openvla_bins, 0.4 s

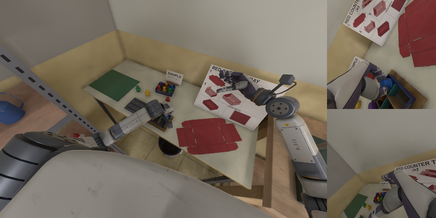R 259 -125 492, -89 -13 44, 36 -80 48, 96, tips 15 -12 123, 21 106 124, 4 106 125, -13 107 122, -28 104 102. L 18 35 719, -15 40 90, -76 54 -37, 16, tips 15 -31 124, 24 -62 125, 6 -62 125, -10 -42 56, -22 -42 51. Base. Camera 673, 0 -58 -81

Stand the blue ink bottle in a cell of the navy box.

128 128 128 128 128 128 255 128 128 128 128 128 128 128 128 128 128 128 128 128 128 128 128 131 132 128 128 128 4 128 128 128 128 127 128 128 128 128 128 127 127 128 128 128 128 128 128
